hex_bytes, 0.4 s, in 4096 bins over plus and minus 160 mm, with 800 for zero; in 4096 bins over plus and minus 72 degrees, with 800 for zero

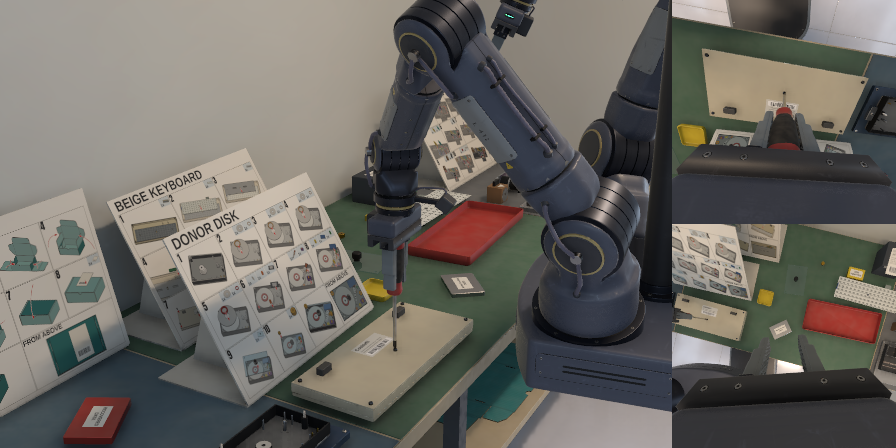R 287 291 1703, -38 92 10, 23 -1 97, 38. L 85 585 1348, 0 100 0, -48 0 -88, 29. Base. Camera 754, -1 34 94, 100 2 0

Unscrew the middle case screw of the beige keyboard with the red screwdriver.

7FF7FE7FE800800800A6B7FD80E8337FB8063E0FED800800800
